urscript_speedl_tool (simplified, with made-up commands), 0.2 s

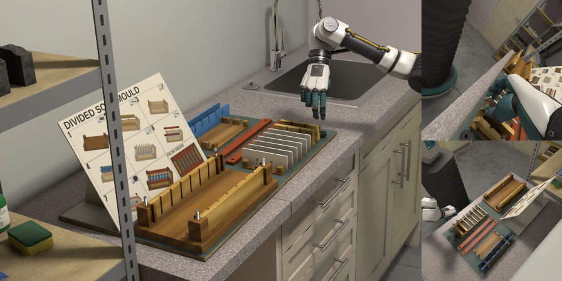R 277 697 1804, 0 100 -1, -32 0 -95, 21, tips 16 29 124, 24 65 126, 6 65 125, -10 40 66, -22 39 59. Base. Camera 815, -2 39 92, 100 6 0

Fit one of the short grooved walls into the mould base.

speedl(in_tool([-0.194, -0.108, 0.035, 0.03, -0.02, 0.52]), a=5)
rq_move(200)
set_thumb([0.000, 0.000, 0.000])
set_index([0.000, 0.000, 0.000])
set_middle([0.000, 0.000, 0.000])
set_ring([0.000, 0.000, 0.000])
set_little([0.000, 0.000, 0.000])
set_base([0.000, 0.000, 0.00])
